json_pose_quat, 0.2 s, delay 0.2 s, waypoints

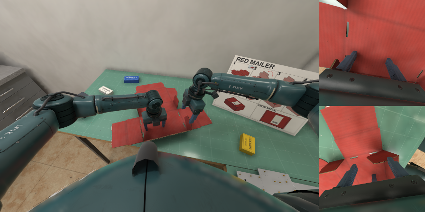R 446 -175 91, -4 10 -99, -98 -17 2, 83. L 432 -9 15, 1 0 -100, 17 -99 0, 80. Base. Head -5 49. Camera 104 -6 551, 66 -5 -75, -8 -100 0
{"right": {"position": [0.446, -0.175, 0.091], "rotation": [0.028, -0.764, 0.642, 0.047], "gripper": 0.083}, "left": {"position": [0.432, -0.009, 0.015], "rotation": [0.000, -0.996, -0.086, -0.006], "gripper": 0.080}, "base": [0.000, 0.000, 0.000], "head": [-0.081, 0.850]}

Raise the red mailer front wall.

{"right": {"position": [0.474, -0.172, 0.073], "rotation": [0.032, -0.766, 0.641, 0.043], "gripper": 0.082}, "left": {"position": [0.430, -0.008, 0.003], "rotation": [-0.001, -0.996, -0.086, -0.002]}, "head": [-0.080, 0.850]}
